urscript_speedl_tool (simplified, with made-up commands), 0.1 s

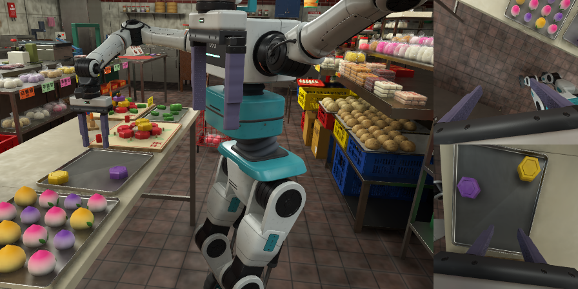R -410 397 1092, 1 100 1, -99 1 16, 62. L -2 144 576, 0 100 0, -42 0 91, 128. Base. Camera 467, 1 34 94, 100 -2 0

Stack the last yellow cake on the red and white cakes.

right: speedl(in_tool([0.262, 0.018, 0.026, -0.03, -0.01, 0.94]), a=5)
right: rq_move(131)
left: speedl(in_tool([0.000, 0.000, 0.000, 0.00, 0.00, 0.00]), a=5)
left: rq_move(0)
set_base([0.000, 0.000, 0.00])
